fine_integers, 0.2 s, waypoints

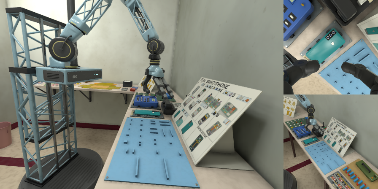R 600 103 138, 0 0 -100, 85 -53 0, 45, tips 0 -36 158, 30 124 157, 0 33 160, -30 125 157. Camera 740 -684 314, -25 94 -22, 96 27 6
60020,10321,13778,-27452,-15203,-19,4544,0,-3577,15815,3034,12427,15726,0,3297,15987,-3034,12457,15689

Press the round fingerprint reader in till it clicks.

done
